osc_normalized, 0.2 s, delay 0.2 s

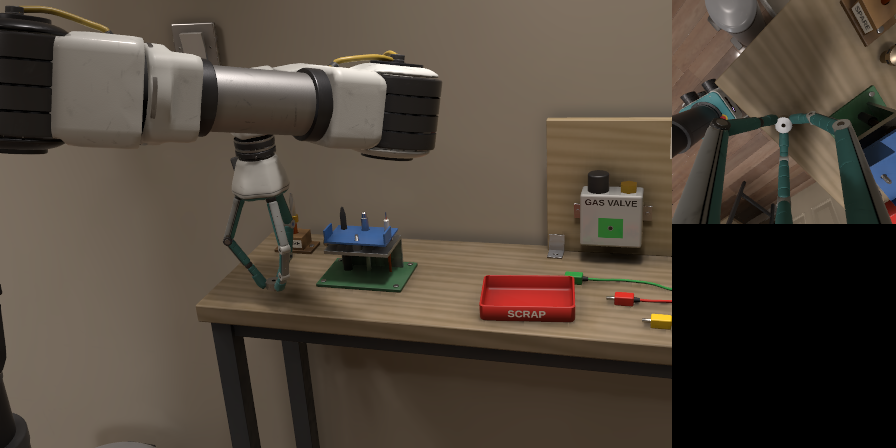R 495 -67 30, 0 0 -100, 54 -84 0, 19, tips 0 -16 199, 14 7 199, -14 8 199. Base. Camera -429 -867 597, 75 55 -37, 55 -83 -10

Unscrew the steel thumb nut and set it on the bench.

[0.001, 0.002, -0.002, 0.005, -0.009, 0.000, 0.95, 0.000, 0.000, 0.000, 0.000, 0.000, 0.000, 0.000, 0.000, 0.000, 0.000, 0.000, 0.000]
